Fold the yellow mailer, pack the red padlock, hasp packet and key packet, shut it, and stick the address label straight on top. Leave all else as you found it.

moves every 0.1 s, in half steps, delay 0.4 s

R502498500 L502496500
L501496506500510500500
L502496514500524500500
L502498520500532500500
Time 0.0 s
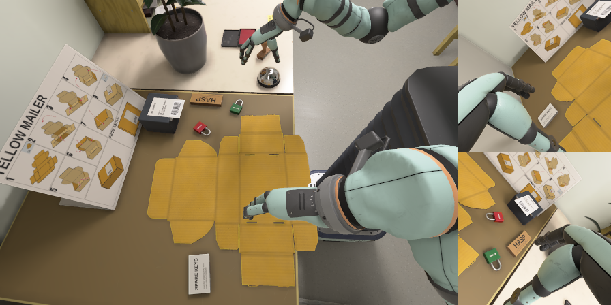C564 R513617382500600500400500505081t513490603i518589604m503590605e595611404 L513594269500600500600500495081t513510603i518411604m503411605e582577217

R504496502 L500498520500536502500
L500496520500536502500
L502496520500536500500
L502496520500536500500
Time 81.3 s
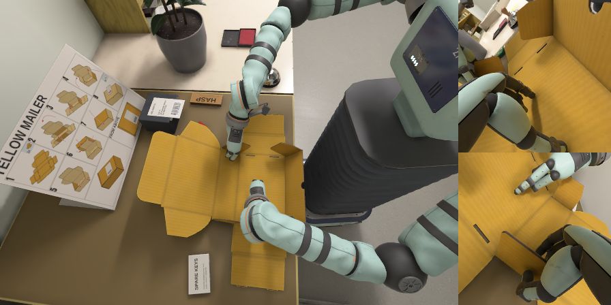C564 R488657330472594520487517402009t514522591i515551592m505537563e536596406 L508665294500600502506502400052t517506603i513420606m505463562e574631248

Rt500501499i500498499m500500499
Rt501504497i501496497m500500497 Li500502500
Rt501508495i501493494
Rt501509495i502493494m500500497
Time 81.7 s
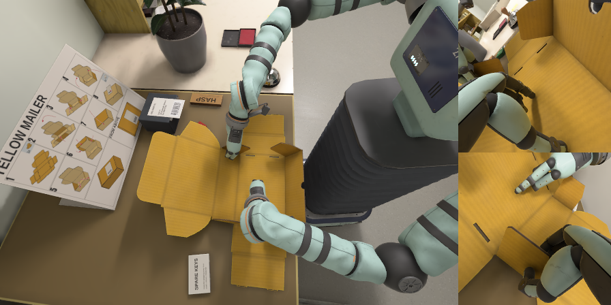C564 R487657330472594520487517402002t515526591i516545592m505537563e536596406 L508665294500600502506502400052t517506603i513420606m505463562e574631248

Rt501511495i501491495m500500497 Li500503501
Li500504502
R498498500m500500497 Li500504501
Li500503500
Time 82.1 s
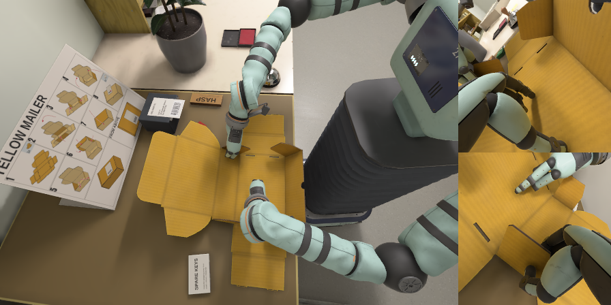C564 R487657330472594520487517402000t515528589i517541590m505537561e536596406 L508665294500600502506502400052t517506603i513420605m505463562e574631248

Rt501512495m500500497 Li500501500
hold
hold
Li501500500
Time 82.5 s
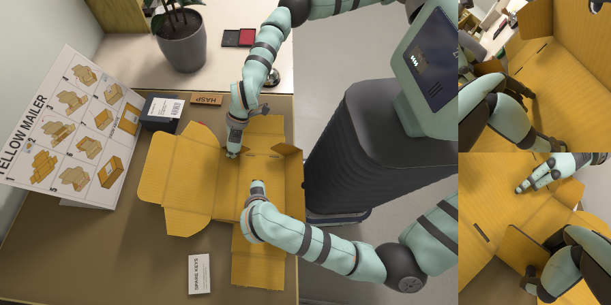C564 R487657330472594520487517402000t515528590i517540590m505537558e536596405 L508665294500600502506502400052t516506603i513420607m505463562e574631248

hold
R498500502
Li500499500
Rm500500498
R500500500 Li500499499
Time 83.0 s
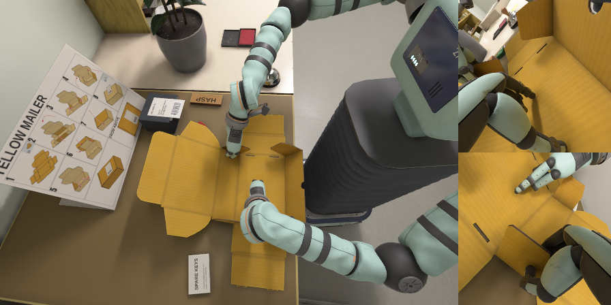C564 R487657330472594520487517402000t515529590i517540590m505538556e536596405 L508665294500600502506502400052t516506603i513420606m505463562e574631248

Li500498499
hold
R506500499502500502500e499492504 Li500499500
R521496498502498509500e496484511
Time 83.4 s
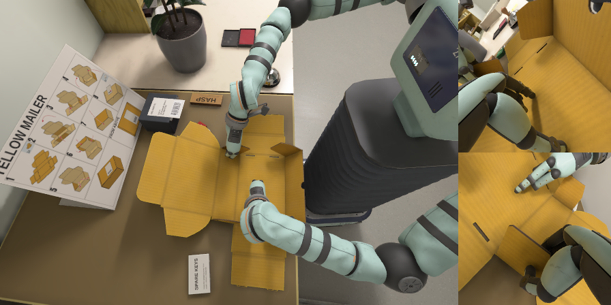C564 R487657330472594520487517402000t515529590i517540590m505538556e536596405 L508665294500600502506502400052t517506603i513420606m505463562e574631248

R535494497503498513500 Li500500501
R542496496505498513500
R542502496506496511500 Li500499500
R542508496505498507500t502512494m500500498 Li500498499
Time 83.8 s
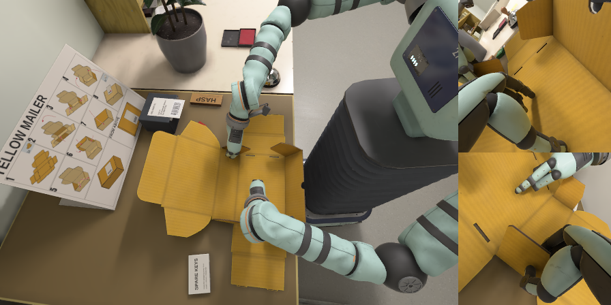C564 R488657330470593521487518402000t514529590i517540590m505538555e535595405 L508665294500600502506502400052t517506603i513420605m505463562e574631248

R535512497 Li501497499
Li501496499
R506504499 Li500496499
hold
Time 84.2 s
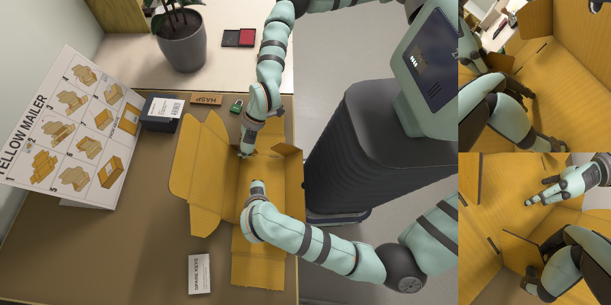C564 R496656329461589523487520403000t514529590i516541591m505538554e535592408 L508665294499600502506502400052t517506603i513420606m505463562e574631247

R502502500
hold
hold
R506508499502498500500t502513493i503489490 Li500496499
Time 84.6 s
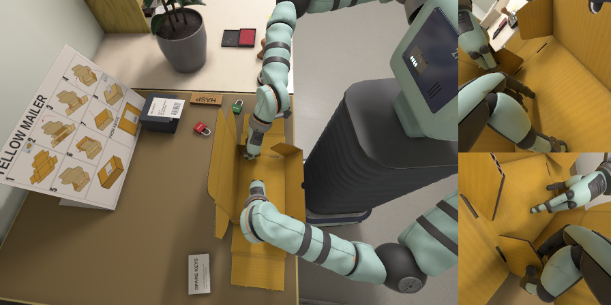C564 R499657329460589524486520403000t515529590i516541591m505538552e535592409 L508665294500600502506502400052t517506603i513419606m505463562e574631247

R511514498t502518489i504484486m500499501
R511520498502498498500t502519488i504484485
R509522498t502521488i504483484
R504518499i504483485
hold
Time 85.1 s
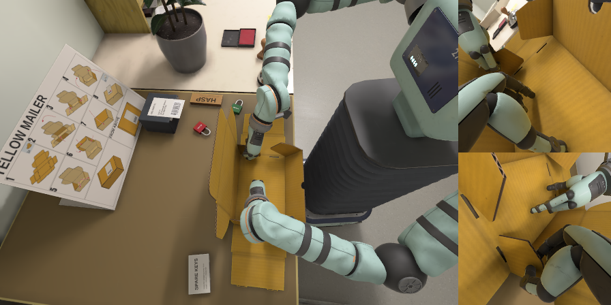C564 R500657329460588524487520403000t515529590i516541591m505538552e535593409 L508665294500600501506501400052t517506603i513419606m505463562e574631247

hold
Li501496499
Li501497499
hold
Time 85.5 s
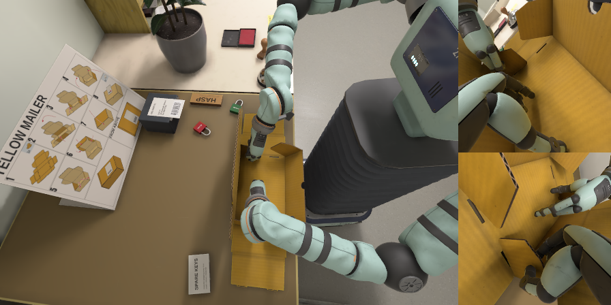C564 R501658328459588524487521403000t515528590i516541590m506537553e535593408 L508665294499600501506501400052t516506603i513419606m505463562e574631248

Li501498500
hold
hold
Li501499500
hold
Li502499500
Li502500500
hold
Li502501501
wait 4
Li501500500
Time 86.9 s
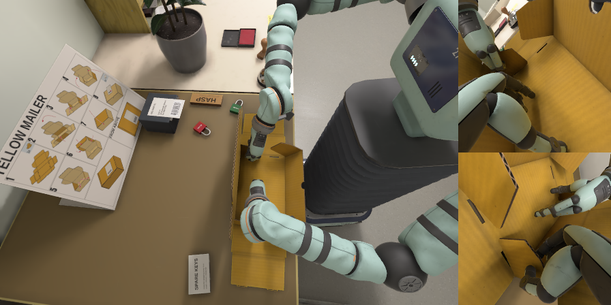C564 R501658328460588524487521403000t515528590i516541591m506537553e535593408 L508665294499600502507502400052t516507603i513420606m505463562e574631248

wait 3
Li501499500
hold
hold
L503480496e499492496
L504442493496498499500e493476482
L502414490t497502500i500496499e487460473
L505412487500498498500t496503500i499493498e488456471
L511424476507498493500t496503500i499493498e498462469
L520442463519498490500t498502500
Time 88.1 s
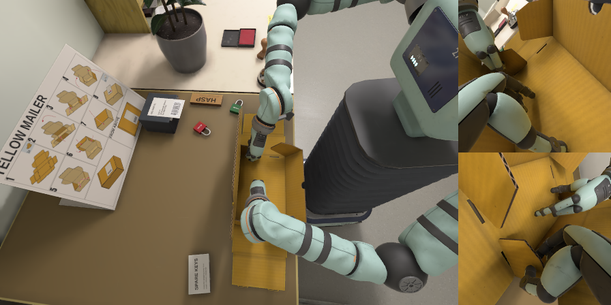C564 R502658328460588524487521403000t515528590i516541590m506537553e535593408 L508664293500600501507501400053t517506603i514419606m505463562e574631247

L527466450527498487500
L528486444532498484500t500501500
L530494443532498484500
L530494443532498484500
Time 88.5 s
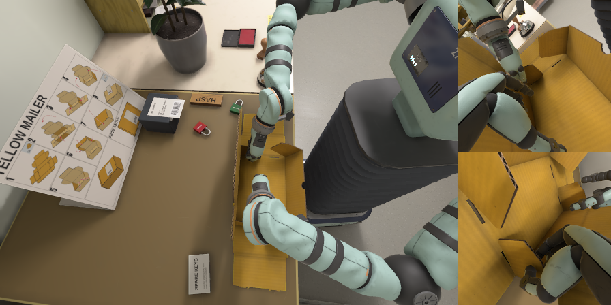C564 R502658328460588524487521403000t515528590i516541590m506537553e535593408 L509646290501600502508502400058t514509603i513413604m505463562e573623241

L532494443532498482500
R502516502 L529496449530498484500
L517498469519500490500
hold
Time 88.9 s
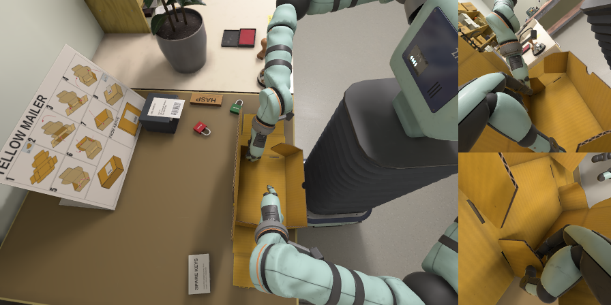C564 R502658328460588524487521403000t515528590i516541590m506537553e535593408 L516641279511596524511523403061t513511603i513411604m505463562e580621234

L500498500
L500498502
hold
hold
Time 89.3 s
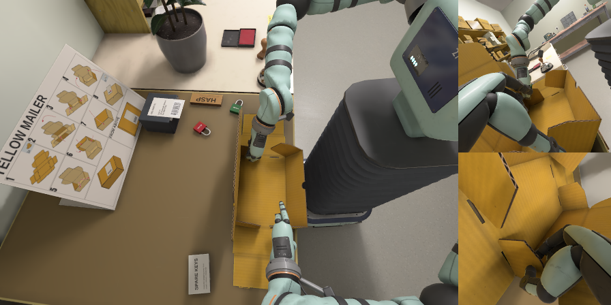C564 R502658328460588524487521403000t515528590i516541590m506537553e535593408 L522640270520588544516541410061t513511603i513411604m505463562e585620230

L498500502
L498502502
hold
hold
hold
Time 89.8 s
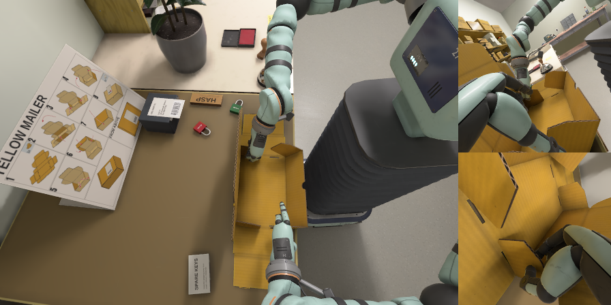C564 R502658328460588524487521403000t515528590i516541590m506537553e535593408 L522640270521587544516541410061t513511603i513411604m505463562e585620230

hold
hold
hold
hold
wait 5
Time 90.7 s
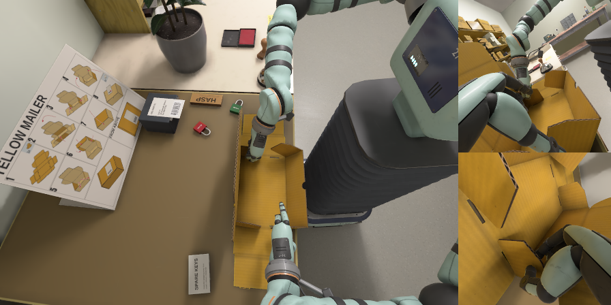C564 R502658328460588524487521403000t515528590i516541590m506537553e535593408 L522641270521587544516541410061t513511603i513411604m505463562e585620230

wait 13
Lt503498501i500499500
Lt524484502i502490496m500500511
Lt545458493i505480489m498481535
Lt546435477i508475483m498439539
Lt519425462i507477481m499414512
Lt491440466i505486487m501432490
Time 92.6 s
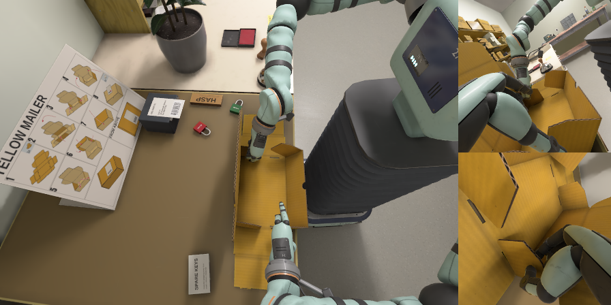C564 R502658328460588524487521403000t515528589i516541590m506537553e535593408 L522641270521587544516541410060t515510604i513410603m505463563e585620230

hold
Li501498497m500490492
Lt491495498m500495495
L502516500499498496500m500496496
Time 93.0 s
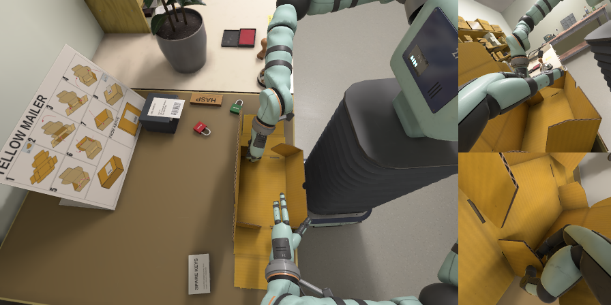C564 R502658328460588524487521403000t515528589i516541590m506537553e535593408 L522641270521587544516541410039t568448583i520386589m503408606e585620230

L510556500499498487500m500497497
L516580499499498484500
L515580499499498485500
L506566499498500489500t500499499
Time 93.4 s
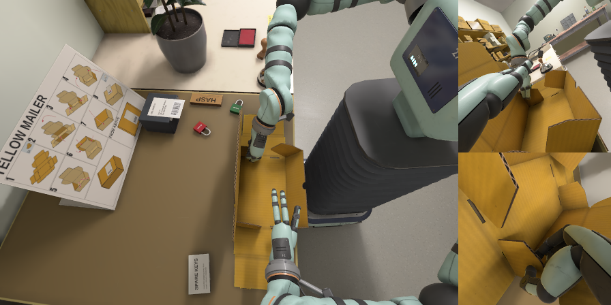C564 R502658328460588524487521403000t515528589i516541590m506537553e535593408 L522641270521587544516541410025t548414563i522380581m504374588e585620230

L494544501
L481526504
L473514505
L468514506
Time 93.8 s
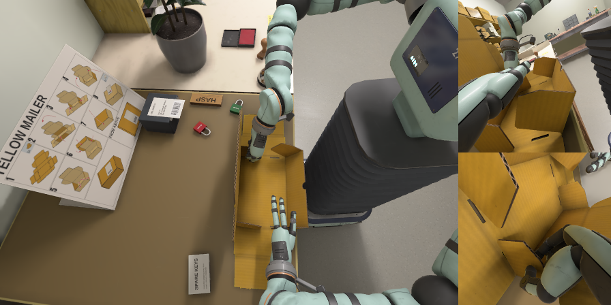C564 R502658328460588524488521403000t515528589i517541590m505537553e535593408 L525657269530585544522539410025t546413563i522379581m504371586e586625233

L468516506t499501502
L471516504
L473516503
L479516504t500501502
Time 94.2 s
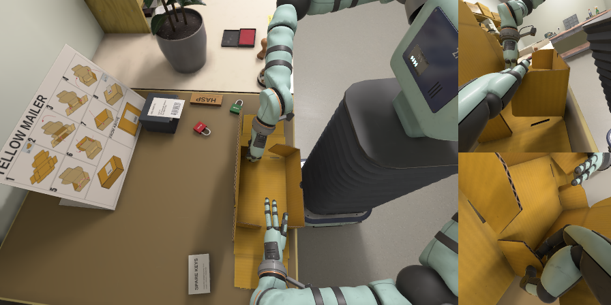C564 R502658328460588524488521403000t515528589i517541590m505537553e535593408 L520663269531584544522538410024t547412561i522379581m504371586e581626237

L486514509t499501502
L493512515
L498514520t500501502
L498516520t502501502
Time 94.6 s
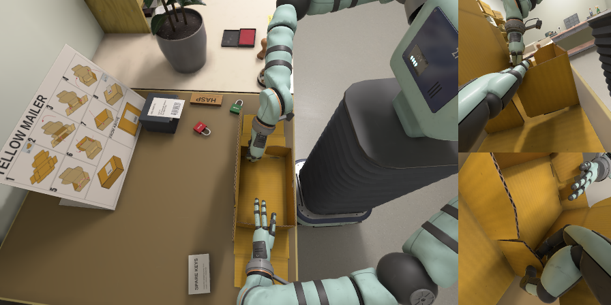C564 R502658328460588524488521403000t515528589i517541590m505537553e535593408 L514666270531584544522538410024t546412562i522379581m504371586e572625243

hold
L501514506t503502501m498500501
Lt502501501
hold
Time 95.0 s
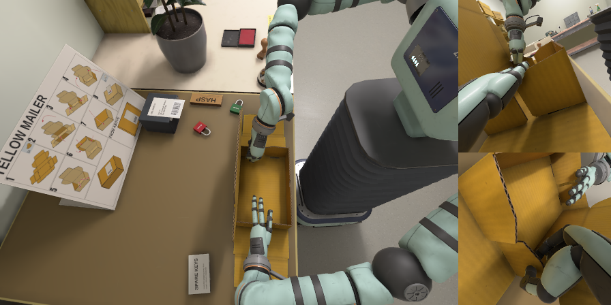C564 R502658328460588524487521403000t515529590i517541590m505537553e535594408 L513667273529585544521539410024t544412563i522379581m505371585e570625245

Rt502516492i503487491 Lt503501501m497502502
Rt501507497i501494496 Lm497503503
Rt500499500i500500501 Lt503502501
Rt500499500i500501500 Lm498501501
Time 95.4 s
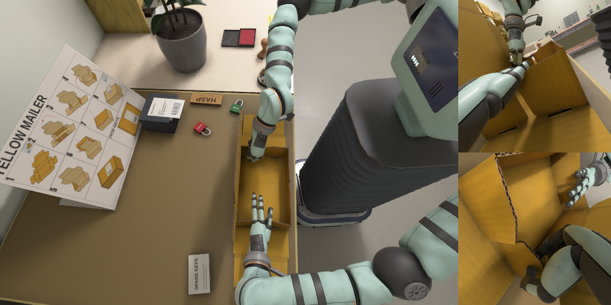C564 R502659328460588524487521403000t514529590i516541590m505537553e535594408 L512667274528585544521539410025t546413563i522379581m505370584e571626245

Rt501498501i500502501 Lt502501501
Rt501497501i500502500 Lt502501501
Rt500494501i499506501m500499501 Lt502501501
Rt499490500i498513500m500501504 Lt503502501
Rt499487501i497519501m500499507
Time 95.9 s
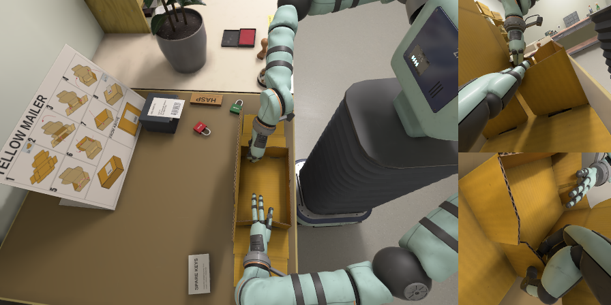C564 R502659328460588524488521403000t513528589i517542591m505538553e535594408 L512667274528585544521539410024t546413563i522379581m504371586e571626245

Rt499487504i497519500m500500507 Lt503502501
Rt500491505i498519505 Lt502501501
Rt500488509i499518512m500500503
Rt500487511i500518512 Lt501501501
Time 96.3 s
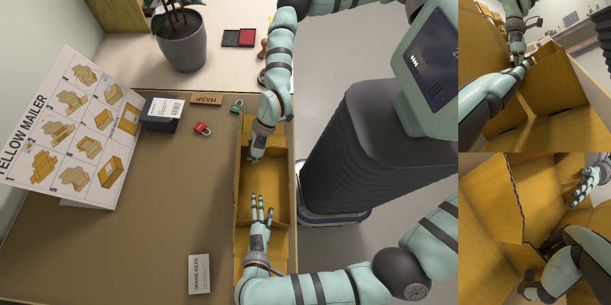C564 R502660328460588525488522403010t514521590i516548591m505538554e535595408 L512667274528586544520539410025t547413562i522379581m504371585e571626245

Rt500484507i501516505 Lt502502501
Rt501488503i501508501
Rt500493500 Lt501501501
Lm498502502
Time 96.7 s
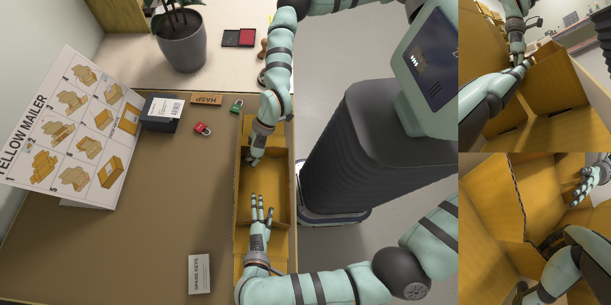C564 R502661328460588525488522403037t513507596i512574598m505537561e535595408 L512667274528586543520539410025t548413562i522379581m504371585e571626245

Lt501501502
hold
R500492500t500503501i500497501
R500456500t500508501i500492499
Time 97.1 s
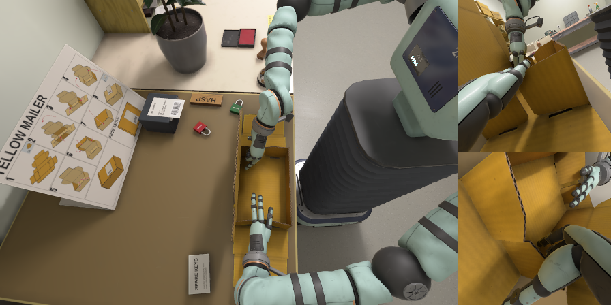C564 R502661328460588525488521403061t514490603i513589604m505537562e535595408 L512667274528586543520539410025t547413562i522379581m504371585e571626245

R502424502497500495500t500510497i500489493 Lt502502501
R509432514486502487500i499496497
R519454526478502479500t499505495i499498495 Lt502502501
R522470531472500476500t500505498i500497499 Lt501501502
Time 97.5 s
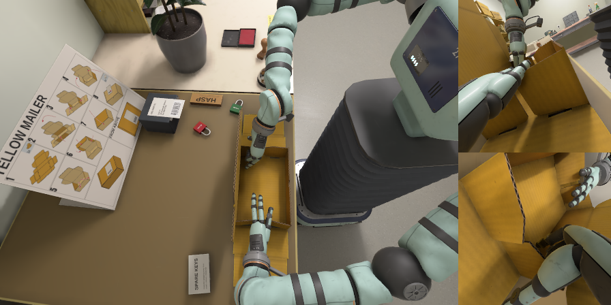C564 R502660328460588525488521403059t513490603i513587605m505537562e535594408 L512667274528586543520539410024t547413562i522379581m504372586e571626245

R522480531473500474500t500511501i501488498m500500498 Lt504502502
R522484531473500474500t500501497i500500498m500499500 Lt503502502
R525484530473500474500t500504499i500497500m500499500 L502514498
R525484530471500474500t500508498i500493500m500500498
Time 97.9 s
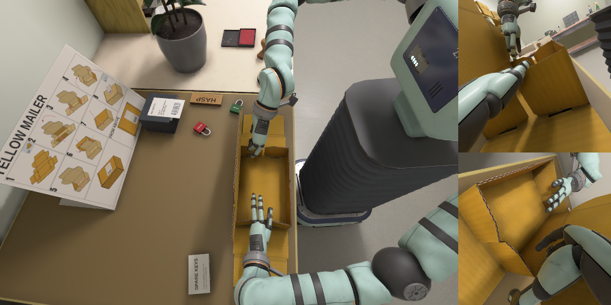C564 R505647331468593516488513402044t513501601i513577601m505537562e535587416 L512667274528586543520539410024t546413562i522379581m504372586e571626245

R521486529474500476500t500496498i500504499m500500501 Lt502502501
R511492517485500485500i500507499
hold
Lt502501501
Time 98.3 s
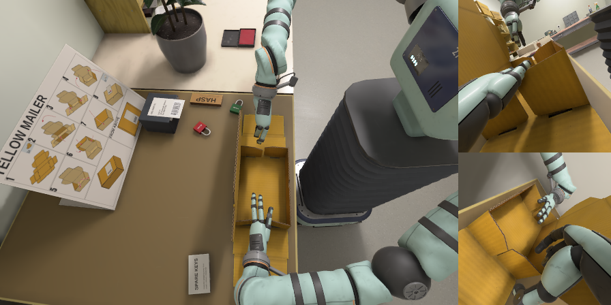C564 R511643337486599496489494401035t513507599i513572599m505536562e539590431 L512667274528586543520539410025t547413563i522379581m504372586e571626245

Lm498500501
hold
Lt502501501
Lm498501501
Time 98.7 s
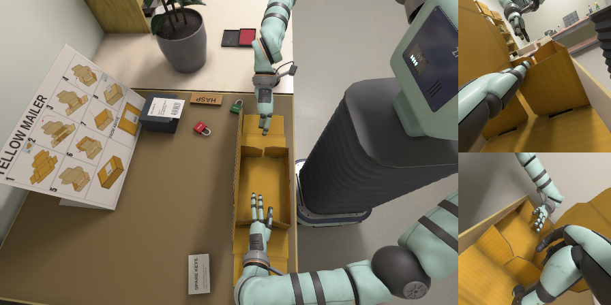C564 R514641341497599483488483402039t513504597i513575598m505536563e542594438 L512667274528586543521539410025t546413563i522379581m504372586e571626245

R499500496 Lt503502501
Lm498501501
Lt501501501m498501501
Lm498500500
